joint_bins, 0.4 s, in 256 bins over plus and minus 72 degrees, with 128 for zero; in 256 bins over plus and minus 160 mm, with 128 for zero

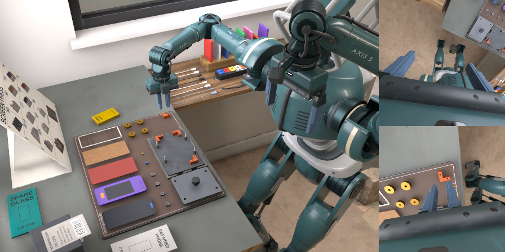R joints 74 97 -72 119 -87 90 -57, 319 -441 75, -1 1 -100, -98 18 1, 19. L joints 157 32 -113 84 143 -112 51, 347 177 436, 0 0 -100, 0 -100 0, 110. Torso joints 355. Base. Camera 879 600 936, -42 -65 -64, -83 55 -2

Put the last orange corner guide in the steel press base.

124 130 124 126 125 120 123 45 128 128 128 128 128 128 128 255 128 128 128 128
